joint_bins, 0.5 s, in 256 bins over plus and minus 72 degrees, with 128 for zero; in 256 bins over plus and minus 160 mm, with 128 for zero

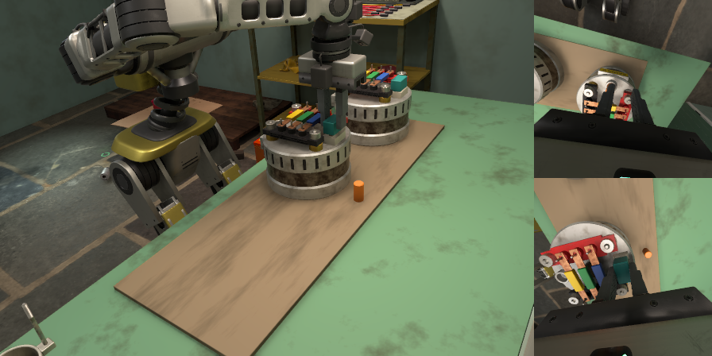R joints 111 12 -107 74 -67 84 -32, 496 -34 993, 0 0 -100, 100 0 0, 22. L joints 114 62 -95 119 -72 99 59, 360 246 1032, 0 0 -100, -2 100 0, 29. Torso joints 370. Base. Camera 890 -689 1338, -56 64 -52, 79 61 -10

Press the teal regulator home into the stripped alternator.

125 128 127 127 127 126 128 29 128 128 128 127 128 128 128 67 128 128 128 128
